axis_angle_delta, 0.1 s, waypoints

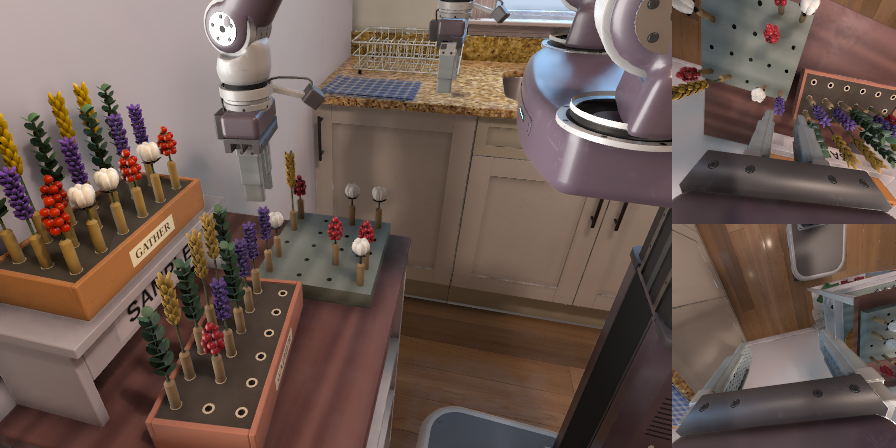R 285 -301 247, 0 0 -100, 0 100 0, 94. L 498 162 194, -1 0 -100, -19 98 0, 29. Base. Camera 196 694 511, 27 -80 -54, -95 -32 -1

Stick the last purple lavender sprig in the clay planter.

right position: -0.1 0.1 0.0; rotation: -0.32 -0.92 -0.23 0.1
left position: 0.1 -0.9 -1.5; rotation: 0.66 -0.72 0.24 0.6
base: 0.0 0.0 0.0
